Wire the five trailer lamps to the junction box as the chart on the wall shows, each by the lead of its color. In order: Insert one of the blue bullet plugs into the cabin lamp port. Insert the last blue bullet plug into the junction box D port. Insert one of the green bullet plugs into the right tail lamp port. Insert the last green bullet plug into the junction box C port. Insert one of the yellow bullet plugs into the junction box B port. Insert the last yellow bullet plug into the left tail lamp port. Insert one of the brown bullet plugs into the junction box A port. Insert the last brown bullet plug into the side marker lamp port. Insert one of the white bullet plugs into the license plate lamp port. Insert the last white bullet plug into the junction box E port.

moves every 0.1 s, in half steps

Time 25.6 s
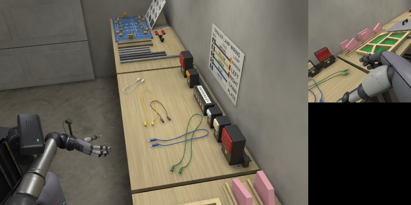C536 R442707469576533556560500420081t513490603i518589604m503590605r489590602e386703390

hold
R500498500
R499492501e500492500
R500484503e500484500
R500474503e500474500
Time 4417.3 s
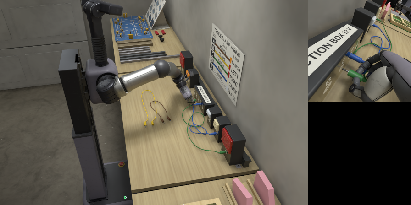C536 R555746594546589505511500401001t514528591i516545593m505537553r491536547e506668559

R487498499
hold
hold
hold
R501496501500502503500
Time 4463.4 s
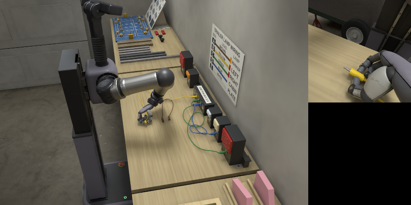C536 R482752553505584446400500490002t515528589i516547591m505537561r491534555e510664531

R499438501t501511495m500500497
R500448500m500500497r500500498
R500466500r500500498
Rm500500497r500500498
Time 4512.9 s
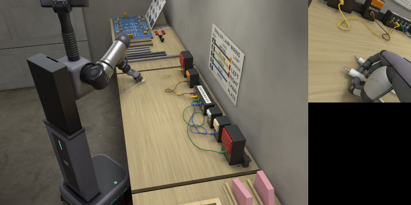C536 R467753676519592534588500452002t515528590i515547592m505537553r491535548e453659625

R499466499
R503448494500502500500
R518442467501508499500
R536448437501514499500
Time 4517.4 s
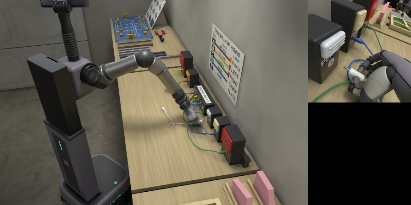C536 R558748545552585507513500401002t515528590i516547592m505538552r491537546e487652557

R514496505497498514500
R521494507498498520500
R521494507499498518500
R520496505499498513500
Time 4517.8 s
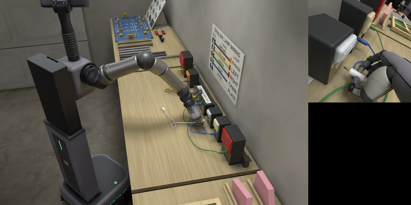C536 R561747546543590506513500401002t515528590i516547592m505538552r491537546e488654556

R516496504
R514498503
R511498503
R509498503
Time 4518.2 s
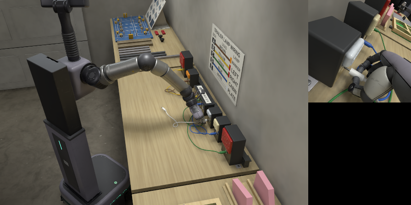C536 R564747546541591506514500401002t515528590i516547592m505538552r491537546e489656556

R506498503
R506496503
R504496501500500500500
Rt502513494i502487491m500500501r500499501
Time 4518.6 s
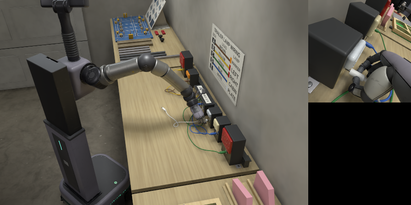C536 R565747546541591506514500401002t515528590i516547592m505538552r491537546e489657556

Rt503516492i503484489
Rt503518490i503483487
Rt504520488i504481485
R501498504t504523485i505479482
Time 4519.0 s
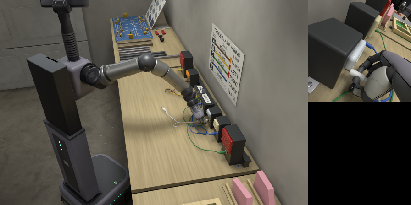C536 R565747546541591506514500401001t515529590i516547591m505538553r491536547e489657556

R506498506
R510498507
R516498510
R519498512
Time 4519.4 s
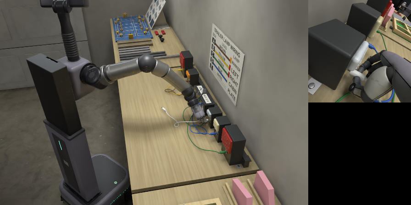C536 R566747547540591506514500401001t514529589i516547591m505538553r491536547e489658556

R520498514
R521498515
R523498517
R524498518
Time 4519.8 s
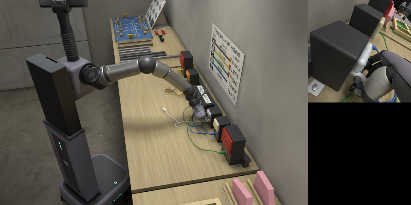C536 R568747547540591505513500401000t513530589i515547591m505538553r491536547e490660556

hold
hold
R509496511
R500496506
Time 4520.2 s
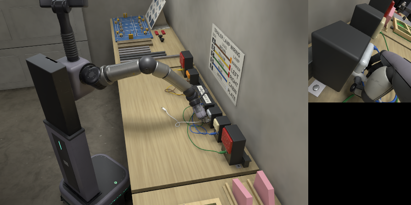C536 R568747547541591506513500401000t513530589i515548591m505538553r491536547e490661557

R493496502
R490496499
hold
hold
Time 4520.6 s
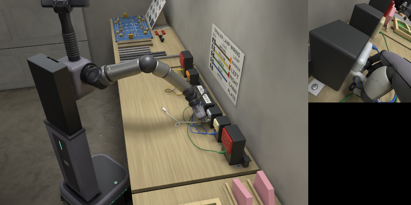C536 R567747547541591506514500401001t515530589i516547591m505538553r491536547e490659556

R499496504
R503496506
hold
hold
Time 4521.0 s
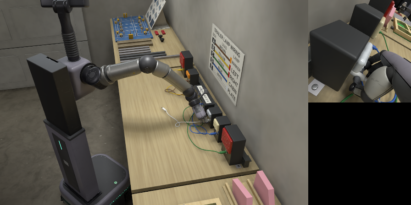C536 R568747547541591506514500401001t514530589i516547591m505538553r491536547e490659556

R501496504
hold
hold
R499498501t503522485
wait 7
Rt502516490i503483489
Rt501505498i501494498
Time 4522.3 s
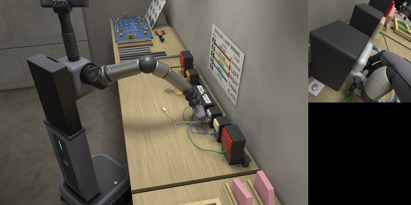C536 R568747547541591506514500401001t514530589i516547591m505538553r491536547e490659556

R499498501t500499500i500501500
Rt500498500i499502500
Rt500497499i500502499
Rt500496500i499504499
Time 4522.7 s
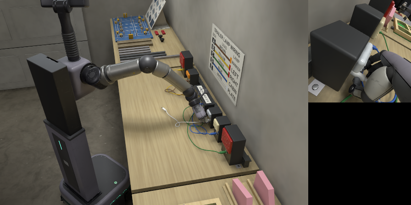C536 R568747547541591506514500401005t514527589i515550592m505538553r491536547e490659556

Rt500493501i499507499m500499504r500499504
Rt500496501i499507500m500500505
Ri500504501m500500505r500499504
Rt501500500i500501500m500500505r500499504
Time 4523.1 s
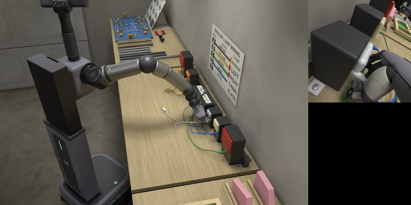C536 R568747547541591506514500401014t514522590i514557591m505538557r491535551e490659556

R497496500m500499504r500499504
R492486500500500497500m500499503
R482474502500498492500m500499502r500500502
R459458505503490486500
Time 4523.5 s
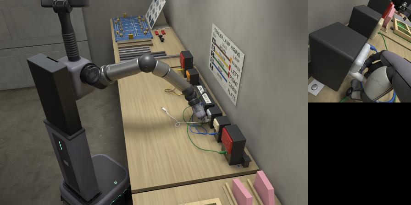C536 R567746547542590506514500401013t514522590i514557591m505537562r491534555e489657556

R439450508503476483500
R430460515503456486500
R430478527503440491500
R433496535503430497500e461456463
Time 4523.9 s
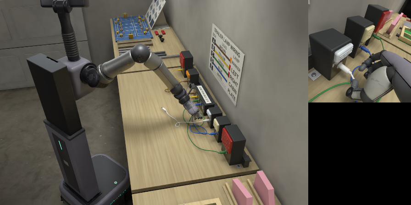C536 R558739549548586515532499405013t514522590i514557591m505536562r491534555e481643554

R436502541503426500500e465470453
R437504542501424499500e468480444
R439502544501422499500e468490438
R439502544501422499500e472494445
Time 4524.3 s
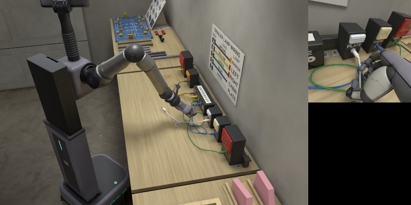C536 R545739558535585538573500432013t514522590i514557591m505536562r491534555e475639545

R439502544501422499500e478494465
R440502545501424499500e487492485
R440502545501424499500e493494496
R440502545501424501500e497498497
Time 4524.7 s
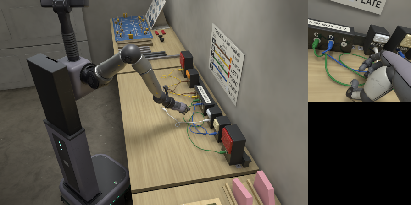C536 R534740566515585551596499472013t514522590i514557591m505536562r491534555e472638541

R439504544501422501500e503500506
R439502544501422501500e515502528
R437506545501424501500e525504555
R440514545501428501500e537512569
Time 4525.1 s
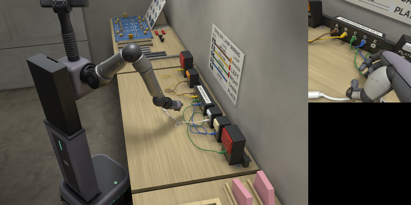C536 R523740573491585553598499518013t514522590i514557591m505536562r491534555e474637545

R446524539501436501500e539524566
R464528526501456501500e535530539
R478530515501476501500
R492518506501490501500
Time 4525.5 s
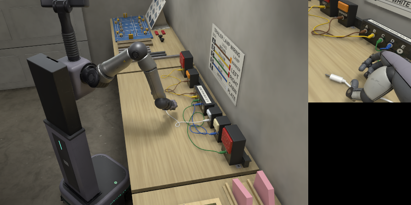C536 R516744578475584548589500545013t514522590i514557591m505536562r491534555e480641554

R496508501
R499500501
hold
hold
R496504507500496500500
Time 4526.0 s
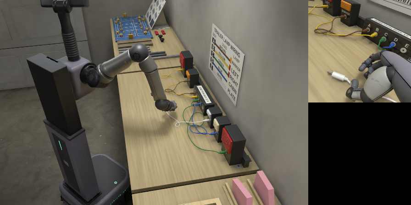C536 R515746578474584548588500548013t514522590i514557591m505536562r491534555e481643553

R492508514501492499500
R488518527500484497500
R482526536499480499500
R482532536499482499500
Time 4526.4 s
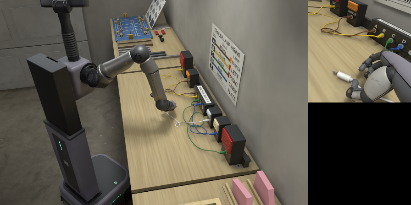C536 R513749582471584546584500555013t514522590i514557591m505536562r491534555e482645554

R484534531500486500500
R488530519
R492522511
R496512504
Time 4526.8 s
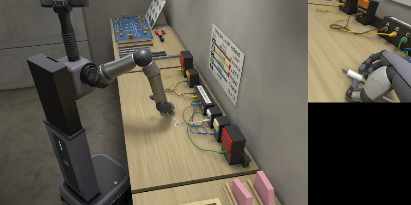C536 R511755586468584544580500560013t514522590i514557591m505536562r491534555e485649553

hold
hold
hold
hold
